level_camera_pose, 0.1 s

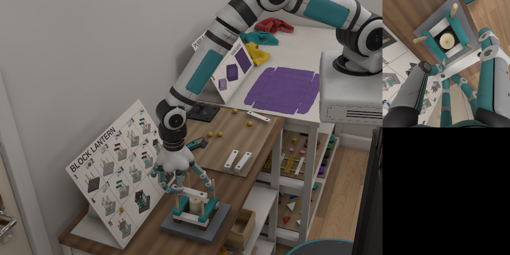R -86 915 1115, 0 100 0, -40 0 -92, 21, tips 0 -19 147, 93 -30 143, 11 15 147, -11 14 147, -93 -31 143. Base. Camera 1074, -3 54 84, 100 5 0
R478729529500600500460500408021t500500500i500500500m500500500r500500500l500500500 B500500500

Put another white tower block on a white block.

R479735529500600500460500408006t500507497m500495498r500493497
